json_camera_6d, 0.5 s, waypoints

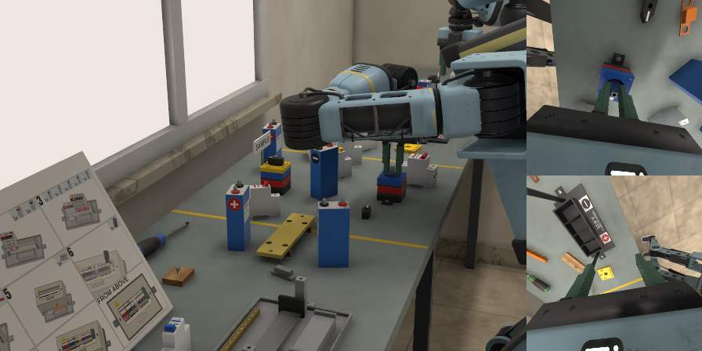R 543 -288 1990, 2 94 33, 80 19 -57, 73. L 296 -12 1631, 2 94 33, -92 -11 37, 16. Base. Camera 1470, -2 -94 -34
{"right": {"position": [0.543, -0.288, 1.990], "rotation": [0.602, -0.275, 0.750, 0.798, 0.188, -0.573], "gripper": 0.073}, "left": {"position": [0.296, -0.012, 1.631], "rotation": [-0.386, 0.315, -0.867, -0.922, -0.114, 0.369], "gripper": 0.016}, "base": [0.000, 0.000, 0.000]}

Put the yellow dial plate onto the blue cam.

{"right": {"position": [0.539, -0.287, 1.988], "rotation": [0.602, -0.275, 0.750, 0.798, 0.188, -0.573], "gripper": 0.073}, "left": {"position": [0.296, -0.016, 1.630], "rotation": [-0.386, 0.315, -0.867, -0.922, -0.114, 0.369], "gripper": 0.033}, "base": [0.000, 0.000, 0.000]}
